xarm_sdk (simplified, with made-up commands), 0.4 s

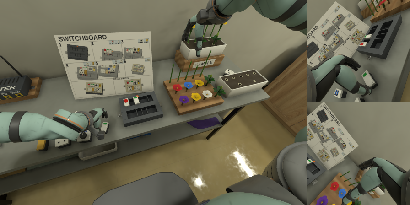R 487 -278 326, 0 0 -100, 100 0 0, 81, tips 13 -10 103, 18 89 104, 3 90 105. L 432 86 61, 0 0 -100, -93 37 0, 58, tips 12 -4 105, 17 -75 106, 3 -75 106. Base. Camera 138 -25 552, 56 -21 -80, -30 -95 4
right.set_servo_cartesian([486.5, -277.8, 326.3, -179.9, -0.1, 90.0])
right.set_gripper_position(850)
right.move_thumb(12.6, -10.4, 103.3)
right.move_index(17.8, 89.0, 104.3)
right.move_middle(3.4, 89.6, 105.3)
left.set_servo_cartesian([431.9, 86.2, 60.8, -180.0, -0.2, -111.6])
left.set_gripper_position(616)
left.move_thumb(12.4, -3.6, 104.7)
left.move_index(17.3, -74.8, 105.8)
left.move_middle(3.4, -74.5, 105.6)
base.move(0.0, 0.0, 0.0)

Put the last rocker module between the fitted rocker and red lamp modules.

right.set_servo_cartesian([486.8, -277.9, 325.9, -179.9, -0.1, 90.0])
left.set_servo_cartesian([431.6, 85.2, 36.2, -180.1, 0.2, -111.6])
left.set_gripper_position(573)
left.move_thumb(12.4, -6.6, 104.7)
left.move_index(17.3, -73.4, 105.8)
left.move_middle(3.4, -71.5, 105.7)
base.move(0.1, -0.1, 0.0)
